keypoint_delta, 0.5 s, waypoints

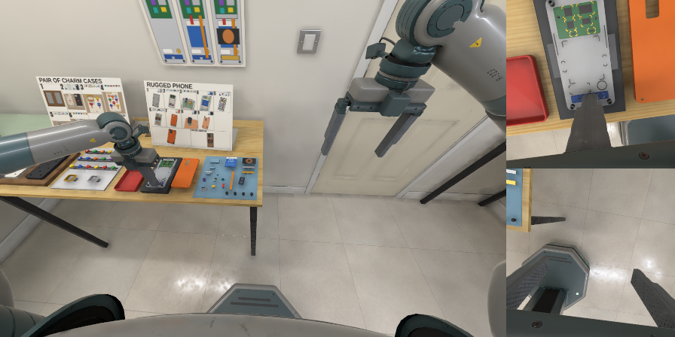R 255 291 321, 0 100 0, 100 0 -5, 128. L -395 541 406, 0 100 0, 100 0 -5, 0. Base. Camera 1380, 0 75 66, 100 0 0

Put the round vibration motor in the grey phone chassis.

L560470510519500499481500501 B500500500
